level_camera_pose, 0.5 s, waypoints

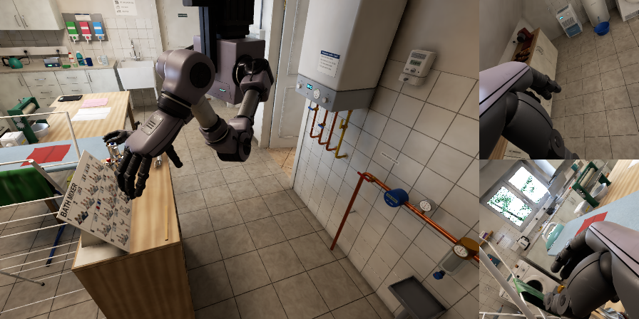R -698 622 1066, -65 8 -75, -75 6 66, 28, tips 15 25 124, 22 67 125, 5 67 125, -12 42 60, -27 39 54. L -174 301 378, 0 100 0, 72 0 70, 96, tips 15 12 123, 26 -105 124, 5 -106 125, -16 -106 122, -40 -102 103. Base. Camera 831, 1 57 82, 100 -3 0
R326656516435508425425506566028t500500500i500500500m500500500r500500500l500500500 L457575345500600500572500570096t500500500i500500500m500500500r500500500l500500500 B500500500

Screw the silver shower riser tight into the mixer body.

R319643524422474443438549562027t501501500m500501500r500499505l500499506 L456575345
